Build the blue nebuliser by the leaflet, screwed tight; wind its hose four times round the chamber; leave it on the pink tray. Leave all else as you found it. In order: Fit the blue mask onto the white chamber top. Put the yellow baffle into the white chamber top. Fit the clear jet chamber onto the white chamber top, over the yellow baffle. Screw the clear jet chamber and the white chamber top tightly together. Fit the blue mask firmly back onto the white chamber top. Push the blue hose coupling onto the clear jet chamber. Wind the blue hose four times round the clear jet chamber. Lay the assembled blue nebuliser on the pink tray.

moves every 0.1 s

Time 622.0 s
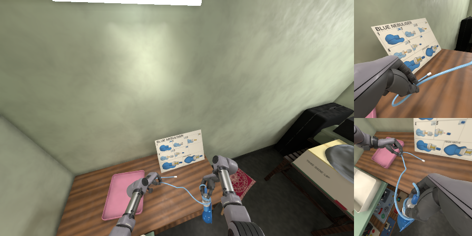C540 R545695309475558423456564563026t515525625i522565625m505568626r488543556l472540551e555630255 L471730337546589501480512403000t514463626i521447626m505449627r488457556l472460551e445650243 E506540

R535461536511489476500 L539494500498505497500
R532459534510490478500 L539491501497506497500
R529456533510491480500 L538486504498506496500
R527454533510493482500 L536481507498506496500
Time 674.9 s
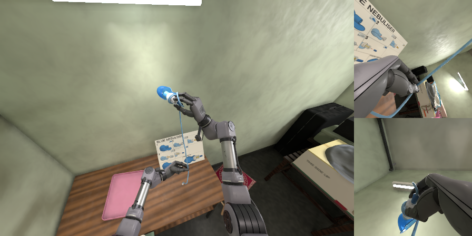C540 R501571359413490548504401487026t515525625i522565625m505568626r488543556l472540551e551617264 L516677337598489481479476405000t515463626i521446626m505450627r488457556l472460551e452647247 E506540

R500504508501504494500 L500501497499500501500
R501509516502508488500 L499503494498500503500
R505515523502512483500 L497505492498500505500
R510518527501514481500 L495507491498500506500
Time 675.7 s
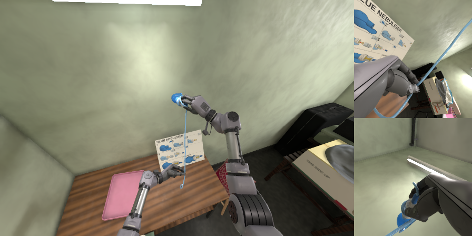C540 R512587379437531571454411498026t515525625i522565625m505568626r488543556l472540551e554609268 L510684333598506482484471406000t515463626i521446626m505450627r488457556l472460551e452651240 E506540

R534525524490514478500 L489511506503502510500
R537524522489514478500 L491511508504502511500
R538524518489513479500 L494510509505503511500
R540523514488514479500 L497510511506504511500
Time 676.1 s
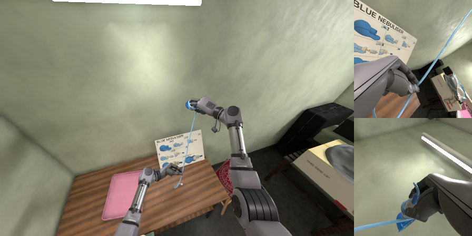C540 R528598387463557573432430521026t515525625i522565625m505568626r488543556l472540551e555603270 L507688336595521479485475405000t515463626i521446626m505450627r488457556l472460551e451649244 E506540

R540522510487514480500 L500510513507505511500
R539521506486514480500 L503510512507506511500
R538520501486514481500 L505509510508506511500
R538519498485514481500 L506508509508506511500
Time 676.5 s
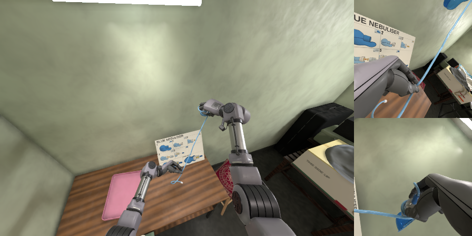C540 R545608389495576564423456546026t515525625i522565625m505568626r488543556l472540551e555600271 L508693341589538475480482404000t515463626i521446626m505450627r488457556l472460551e453643253 E506540

R536520493484514482500 L506508506508505511500
R536519490483514483500 L506506504509506511500
R533518485483515485500 L505506502510506511500
R530517482482514486500 L504507502509505510500
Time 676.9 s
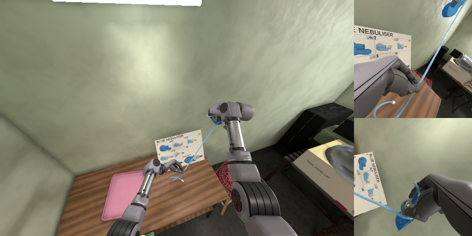C540 R561616383524587542428486568026t515525625i522565625m505568626r488543556l472540551e554597272 L509696342580554474474491404000t515463626i521446626m505450626r488457556l472460551e456639256 E506540

R526518479482514488500 L503508502508504509500
R522516480484512490500 L501507502508503508500
R516516481486511493500 L499507501507502507500
R512513483488509495500 L499507501505501505500
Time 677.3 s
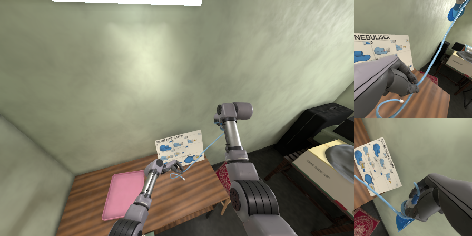C540 R570623374539590518440510580026t515525625i522565625m505568626r488543556l472540551e553596272 L510700343573564476471498404000t515463626i521446626m505450626r488457556l472460551e458638257 E506540

R506507490493505497500
R502502497 L500501501501500501500
hold
hold
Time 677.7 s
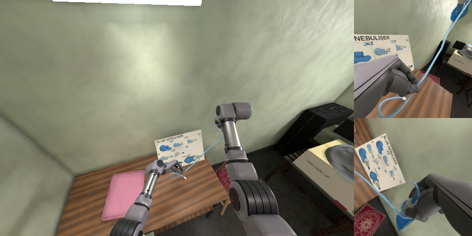C540 R571624372541590513443515581026t515525625i522565625m505568626r488543556l472540551e552595272 L509701343572566477471499404000t515463626i521446626m505450626r488457556l472460551e458638257 E506540

hold
hold
hold
hold
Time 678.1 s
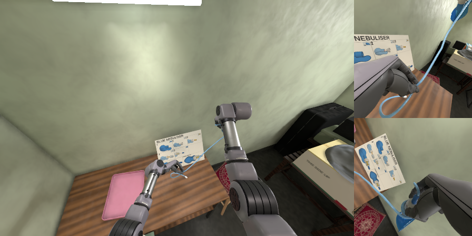C540 R571624372541590513443515581026t515525625i522565625m505568626r488543556l472540551e552595272 L509701343572566477471499404000t515463626i521446626m505450627r488457556l472460551e458638257 E506540

hold
hold
hold
hold
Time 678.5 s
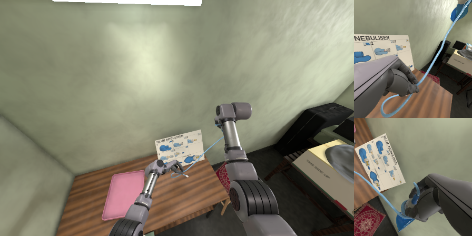C540 R571624372541590513443515581026t515525625i522565625m505568626r488543556l472540551e552595272 L509701343572566477471499404000t515463626i521446626m505450627r488457556l472460551e458638257 E506540

hold
hold
hold
hold
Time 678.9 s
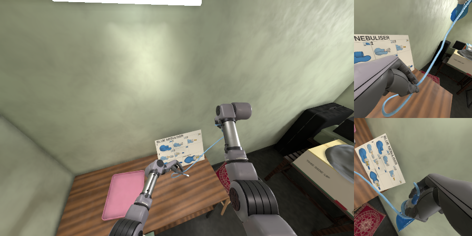C540 R571624372541590513443515581026t515525625i522565625m505568626r488543556l472540551e552595272 L509701343572566477471499404000t515463626i521446626m505450627r488457556l472460551e458638257 E506540

hold
hold
R504507491494504498500 L494500499502500502500
R507515481489509498500 L487500498504500505500
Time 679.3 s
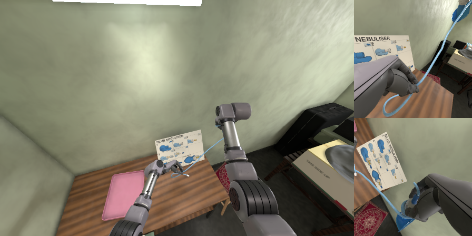C540 R572626370543590507446519582026t515525625i522565625m505568626r488543556l472540551e552595272 L508700343571567479471500404000t515463626i521446626m505450627r488457556l472460551e458639256 E506540

R507524473484512499500 L479502498505500507500
R505531468482513500500 L475504499506499507500
R503536465480513501500 L475511501506498507500
R500539463480512503500 L478518500505497507500
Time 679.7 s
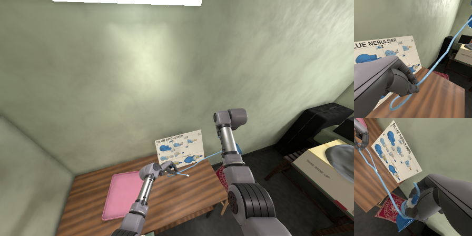C540 R574639355540588477460540583026t515525625i522565625m505568626r488543556l472540551e552599271 L498704343564576485473504404000t515463626i521446626m505450627r488457556l472460551e456644250 E506540

R499541464481512505500 L482523499503497507500
R498542465483511507500 L483524498502497506500
R495543466484510509500 L482525498502496506500
R492545466484510511500 L478523498502496506500
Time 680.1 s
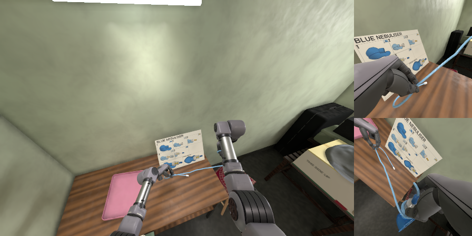C540 R571656340526583451467555577026t515525625i522565625m505568626r488543556l472540551e553606269 L490714343558581491477505403000t515463626i521446626m505450627r488457556l472460551e453645249 E506540

R487544468486509513500 L474520500502496506500
R483544469487509515500 L469516502502495505500
R479541471489508516500 L467512503502495505500
R475540471489508516500 L464508505503495505500
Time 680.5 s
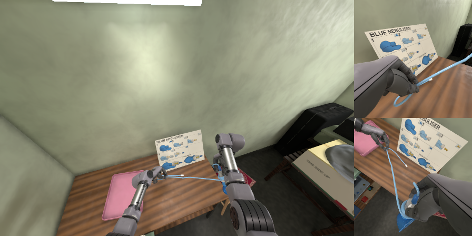C540 R563674327502576435464561570026t515525625i522565625m505568626r488543556l472540551e556615265 L478720344552585497483507402000t515463626i521446626m505450627r488457556l472460551e449646249 E506540

R472536473491508517500 L464505507503495505500
R472531476492508516500 L466502507503495504500
R476526480493507515500 L472500507503496503500
R478521483494506513500 L477499507502497503500
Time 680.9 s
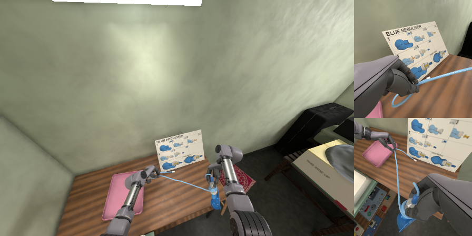C540 R551685317479566428458561567026t515525625i522565625m505568626r488543556l472540551e556624260 L465721346547588503488510401000t515463626i521446626m505450627r488457556l472460551e443647248 E506540

R481516486495506511500 L482499507502497503500
R483512488495505510500 L485498506
R490508492 L490500503501498501500
hold
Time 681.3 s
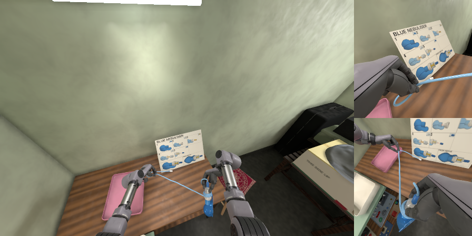C540 R545690313469559426455560566026t515525625i522565625m505568626r488543556l472540551e557628257 L459721349545589506491512401000t515463626i521446626m505450627r488457556l472460551e441646249 E506540

L500500500500500500500
hold
hold
R488511485495505508500 L493501501
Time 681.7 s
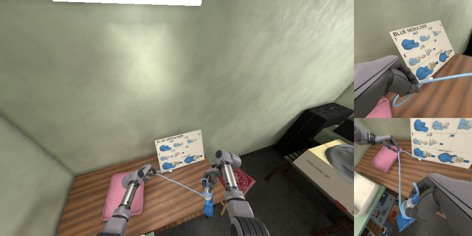C540 R545690313468559426455559567026t515525625i522565625m505568626r488543556l472540551e557628256 L459721349545589506491511401000t515463626i521446626m505450627r488457556l472460551e441646249 E506540

R477523469491509516500 L486501502501501501500
R471529458488511521500 L485502501
R472523459487512522500 L491502500501502501500
R477516463487512521500 L499502501500502500500
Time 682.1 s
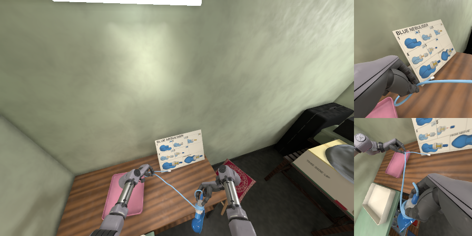C540 R533699297443534425449556565026t515525625i522565625m505568626r488543556l472540551e558640245 L455721349544589506489513401000t515463626i521446626m505450627r488457556l472460551e438645251 E506540

R478512462487512521500 L503504500500502500500
R481506464488511521500 L509506497500502499500
R485501466487511521500 L514505496500503498500
R490494469487511522500 L521506493500503497500
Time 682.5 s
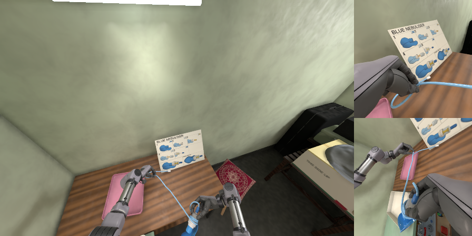C540 R525699283426502432443552564026t515525625i522565625m505568626r488543556l472540551e561651230 L459723348546589504485513402000t515463626i521446626m505450627r488457556l472460551e439644253 E506540

R493487471488512523500 L525506491499503496500
R501479476489511523500 L531506487499503494500
R506472480489510523500 L536503486499504492500
R514462488492509522500 L539499484498505490500
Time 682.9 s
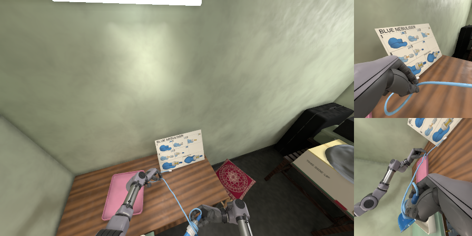C540 R525689275422470446438543565026t515525625i522565625m505568626r488543556l472540551e566657215 L472725342554584501482513403000t515463626i521446626m505450627r488457556l472460551e443645251 E506540

R519455494494509522500 L541493484498505488500
R524452503497508519500 L538488486498504488500
R525451509500507517500 L537483489499504487500
R527451515503506515500 L535479495499504488500
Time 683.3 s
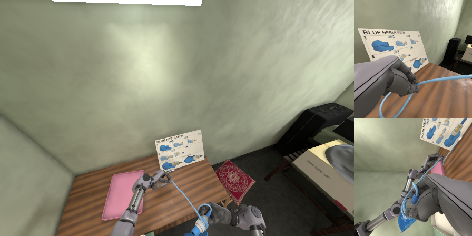C540 R535669277426450454436529571026t515525625i522565625m505568626r488543556l472540551e575657205 L488719337568574495478514403000t515463626i521446626m505450627r488457556l472460551e447648246 E506540

R527451518505506513500 L534475499499504488500
R526451522507506512500 L532472504499503488500
R523452524509506512500 L529472506499502489500
R518454526510507513500 L526471507499501489500
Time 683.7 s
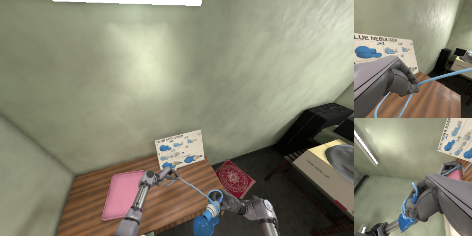C540 R545649286431443454439510579026t515525625i522565625m505568626r488543556l472540551e582654209 L502708338578562492477516404000t515463626i521446626m505450627r488457556l472460551e451647247 E506540

R515453529511508513500 L522471508498501489500
R510454532512509514500 L517474507497500489500
R503457535514510515500 L512477507495498489500
R493461537515511516500 L506482505493496489500
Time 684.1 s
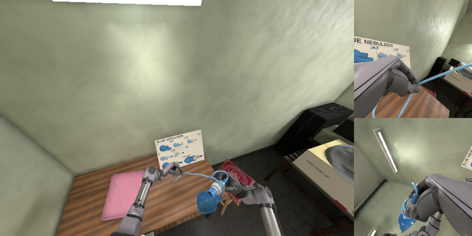C540 R549631299437439452451483586026t515525625i522565625m505568626r488543556l472540551e582650220 L509697341587548490481514403000t515463626i521446626m505450627r488457556l472460551e453646249 E506540

R484465536516512516500 L501485505492496489500
R476471530515511515500 L498489505492496490500
R472475524514510514500 L498490505492496491500
R472480517512507511500 L500490505493496492500
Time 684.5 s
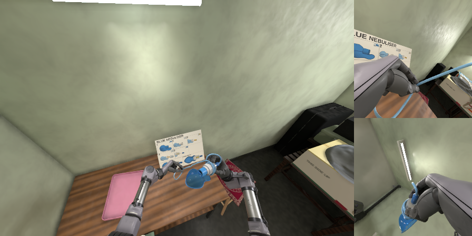C540 R539619311442438448470457585026t515525625i522565625m505568626r488543556l472540551e571646235 L509692343593535490488505401000t515463626i521446626m505450627r488457556l472460551e452646249 E506540

R476483511510506509500 L501491505494497494500
R485490506 L501495503497498496500
R494496502
R499500500500500500500 L500501499
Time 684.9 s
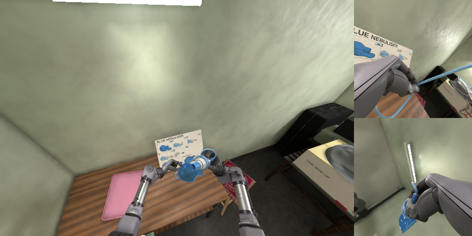C540 R534616313443438446476450583026t515525625i522565625m505568626r488543556l472540551e565643240 L509690344595530491490502400000t515463626i521446626m505449627r488457556l472460551e452645249 E506540

hold
hold
hold
hold
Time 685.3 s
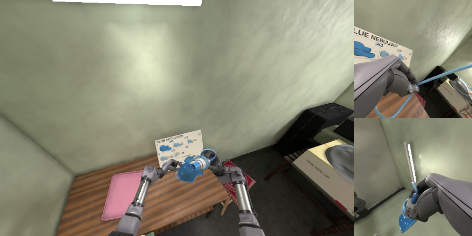C540 R534616313444438446476450583026t515525625i522565625m505568626r488543556l472540551e565643240 L509689344595530491490502400000t515463626i521446626m505450627r488457556l472460551e452645249 E506540

hold
R500499500500500501500
hold
R500500500
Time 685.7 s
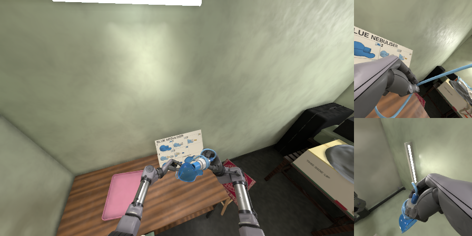C540 R534616313444438446476450583026t515525625i522565625m505568626r488543556l472540551e565643240 L509689344595530491490502400000t515463626i521446626m505449627r488457556l472460551e452645249 E506540

hold
hold
hold
hold
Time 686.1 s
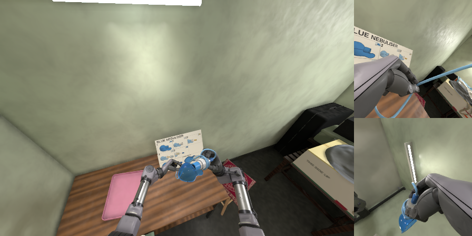C540 R534616313444437446476450583026t515525625i522565625m505568626r488543556l472540551e565643240 L509689344595530491490502400000t515463626i521446626m505450627r488457556l472460551e452645249 E506540

hold
hold
hold
hold
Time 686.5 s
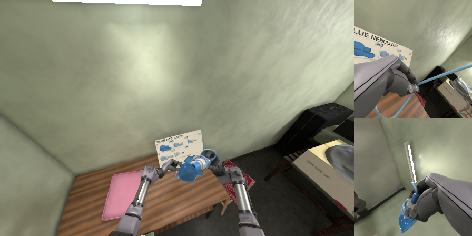C540 R534616313444438446476450583026t515525625i522565625m505568626r488543556l472540551e565643240 L509689344595530491490502400000t515463626i521446626m505450627r488457556l472460551e452645249 E506540

R488491503505503503500 L501494502498499497500
R476483506510506506500 L502487504496499494500
R467476508514509508500 L504480506495499491500
R466473507516512508500 L508476506495500489500
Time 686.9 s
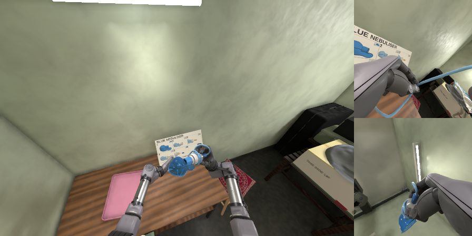C540 R524609315443441442488436576026t515525625i522565625m505568626r488543556l472540551e559640245 L510683346597521491492497400000t515463626i521446626m505449627r488457556l472460551e452645250 E506540

R471472507517515508500 L513476502494502488500
R477474507517518506500 L516477500494503488500
R482477506517519504500 L516479497495503489500
R485480505517520503500 L515481494495504490500
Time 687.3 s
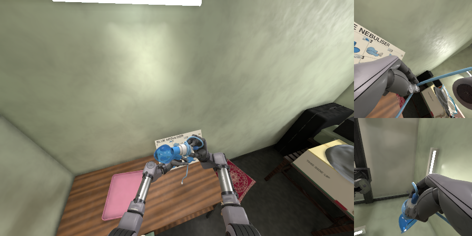C540 R515599318433450445511420559026t515525625i522565625m505568626r488543556l472540551e553633253 L517673345599504486487491401000t515463626i521446626m505449627r488457556l472460551e454644251 E506540

R486483505517520502500 L512485491495505490500
R486486504517519500500 L510488491495506491500
R485488503518519499500 L508490489496506492500
R486491503518519499500 L506491489496506493500
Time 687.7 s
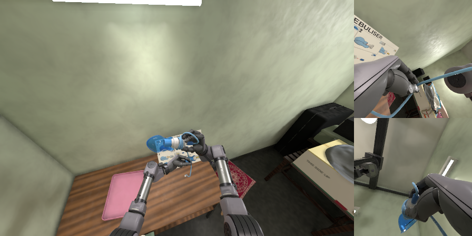C540 R508594320419463454524408532026t515525625i522565625m505568626r488543556l472540551e551627258 L520668341597491479478487403000t515463626i521446626m505449627r488457556l472460551e455644251 E506540

R485494504518519498500 L503494489495505494500
R485495505518520497500 L501494490495505494500
R485497506517520497500 L499496491496505495500
R486499507517520497500 L497498491495505495500
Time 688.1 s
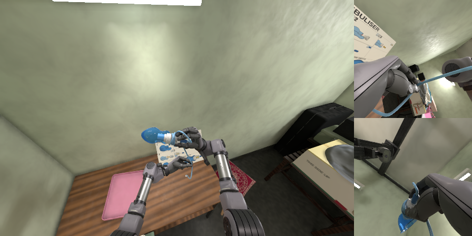C540 R502594323407475472525403502026t515525625i522565625m505568626r488543556l472540551e551623261 L521665336595482473470483406000t515463626i521446626m505449627r488457556l472460551e454645250 E506540

R486501509517519496500 L495501493495504496500
R487503511517520495500 L493503495495503497500
R488506514516520494500 L492505496495502499500
R489508516515520493500 L491508497494501500500
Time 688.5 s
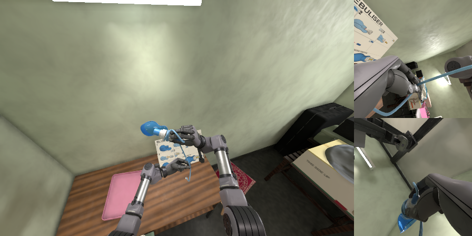C540 R496596328401487494514405474026t515525625i522565625m505568626r488543556l472540551e551620262 L518666334593476471466477409000t515463626i521446626m505449627r488457556l472460551e452645250 E506540

R491510519514520491500 L490511499493501501500
R493513522513520489500 L487513500493500502500
R497514525511520487500 L484516502494499504500
R501517528509520486500 L483520503494498505500
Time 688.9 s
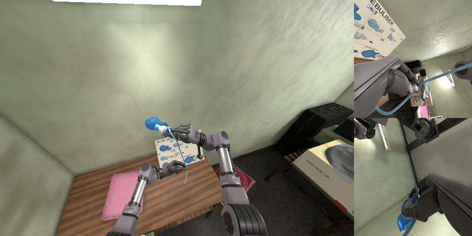C540 R494602339402501521489410457026t515525625i522565625m505568626r488543556l472540551e551619263 L512672335594477474467467411000t515463626i521446626m505449627r488457556l472460551e449646249 E506540

R505520530507520484500 L482521505493498507500
R508522533505519482500 L482523505493497508500
R511523532502518482500 L485522505494497509500
R515524533500519481500 L489521505495498510500
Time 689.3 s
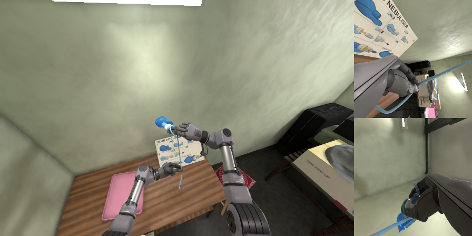C540 R498612353414523546457419459026t516525625i522565625m505568626r488543556l472540551e553618264 L505681337597486479475456414000t515463626i521446626m505449627r488457556l472460551e447646250 E506540

R519525532499519481500 L493518505497499510500
R521525530498518480500 L496515504498500510500
R524524529497518480500 L501513503499501511500
R526522526497517480500 L505509504500502511500
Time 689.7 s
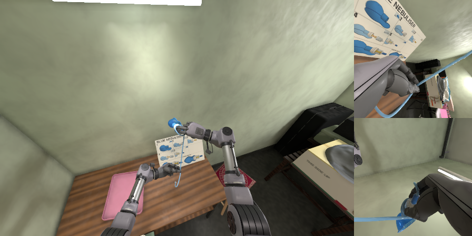C540 R508624366438545564428434477026t517525625i522565625m505567626r488543556l472540551e554618263 L504688339598499479482451415000t515463626i521446626m505450627r488457556l472460551e447644252 E506540

R530522524496517480500 L507506504501504511500
R531519521495516481500 L508504505503505512500
R531516518494515482500 L509501505504506512500
R530511514495514483500 L511498505505506511500
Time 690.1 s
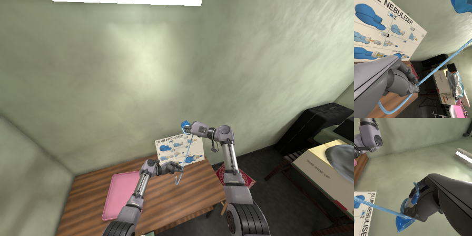C540 R522633374466563570411454498026t518525625i522565625m505567626r488543556l472540551e553618264 L508689341595516473483451414000t515463626i521446626m505450627r488457556l472460551e452641256 E506540

R526506510495512485500 L510496505505506509500
R522504507496510488500 L508496504505505507500
R514500505497506493500 L505497503504503504500
R506499502499502497500
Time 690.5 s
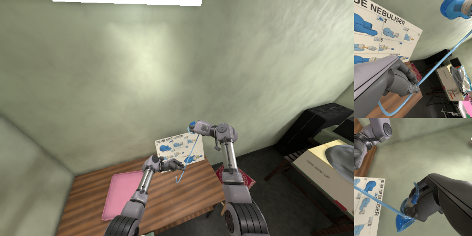C540 R530634377483570569407466511025t519525625i522565625m505567626r488543556l472540551e552617264 L511688342592525469482455412000t515463626i521446626m505450627r488457556l472460551e455637259 E506540

hold
hold
R500499500
R505499501498501497500 L502498500502502502500
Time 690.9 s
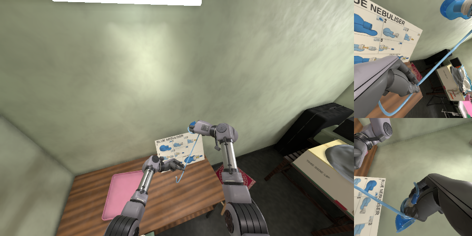C540 R530634376483570569406467511025t519525625i522565625m505567626r488543556l472540551e552617264 L511688342591525469482455412000t515463626i521446626m505450627r488457556l472460551e455637259 E506540

R515498502494505493500 L505493503506505505500
R526494503490509489500 L510487507511509507500
R533492502487512487500 L513483510514511509500
R536489499484515487500 L515481510516512510500
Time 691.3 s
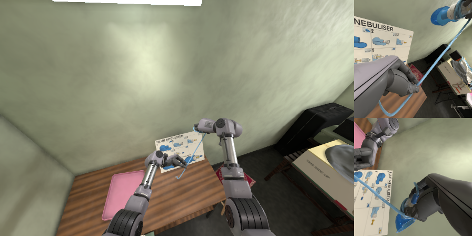C540 R541633377503581559405483528025t519526625i522565625m505567626r488543556l472540551e551613266 L515683345584540463475467409000t515463626i521446626m505450626r488457556l472460551e458633262 E506540

R538487496483517488500 L515480510517512510500
R536487492483518489500 L515480509518513510500
R535488489483519489500 L513481509518512509500
R531490485482520491500 L511483508518512509500
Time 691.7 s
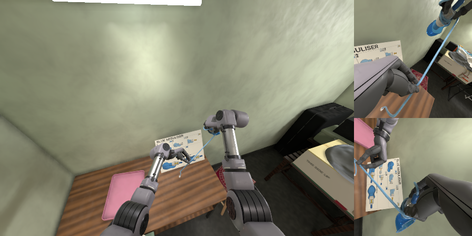C540 R556629372527590535415505553025t519526625i522565625m505567626r488543556l472540551e551605269 L520675349571559462463486408000t515463626i521446626m505450626r488457556l472460551e464626266 E506540

R527493482482520493500 L508487506517511508500
R522498480482520495500 L505492505515510507500
R518504478482520496500 L502498503514509507500
R513511476481521497500 L498504501513508506500
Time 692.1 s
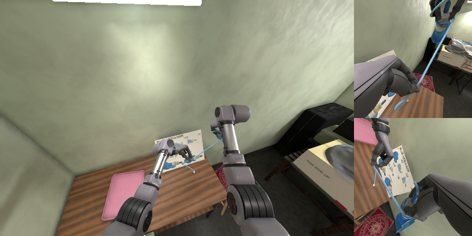C540 R565630363537593503434524571025t519526625i522566625m505568626r488543556l472540551e551600271 L522672351559574467451501413000t515463626i521446626m505450626r488457556l472460551e467623268 E506540

R509518475481520499500 L495511499511506505500
R503525472481519501500 L492519498509504505500
R500531470481519503500 L489525497507502504500
R495538468480519504500 L486531496506500504500
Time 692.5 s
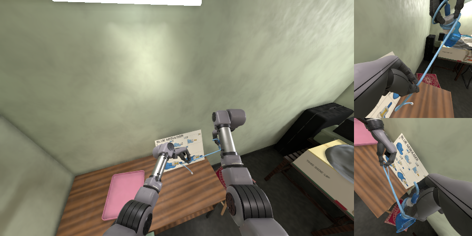C540 R565640351530590470454541579025t519527625i522566625m505568626r488543556l472540551e550600271 L519680350553580473447508416000t515463626i521446626m505450626r488457556l472460551e467625266 E506540

R491543468480518505500 L483536494505499503500
R487544468482517507500 L481539493504497503500
R484546469483515508500 L478540492502495502500
R481548468484514509500 L477542490502494502500
